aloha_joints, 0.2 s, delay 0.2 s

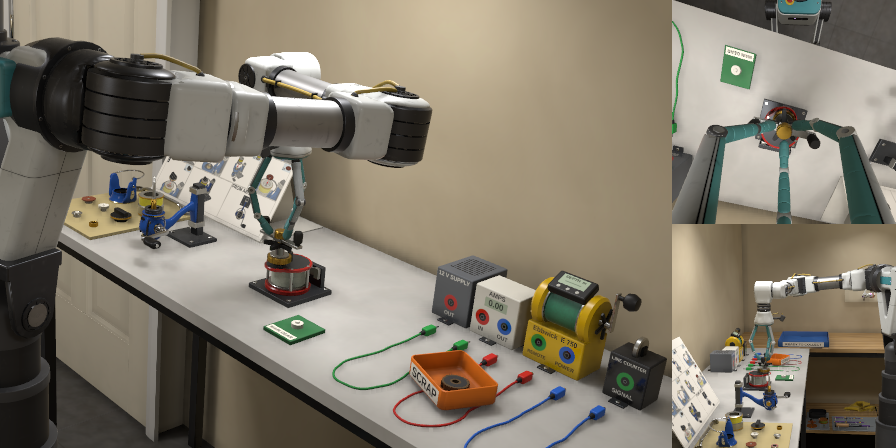R joints 85 31 -87 103 84 -91 10, 580 -71 134, 0 0 -100, 48 88 0, 28, tips 0 -21 199, 18 11 200, -18 10 199. Torso joints 375. Base. Camera -752 -937 715, 82 46 -33, 52 -85 9
[1.484, 0.545, -1.525, 1.798, 1.470, -1.581, 0.179, 0.16, 0.000, -0.021, 0.199, 0.018, 0.011, 0.200, -0.018, 0.010, 0.199, 0.375, 0.000, 0.000, 0.000]

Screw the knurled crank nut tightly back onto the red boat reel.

[1.497, 0.546, -1.546, 1.797, 1.482, -1.563, -0.511, 0.16, 0.000, -0.020, 0.200, 0.018, 0.011, 0.200, -0.017, 0.010, 0.199, 0.375, 0.000, 0.000, 0.000]
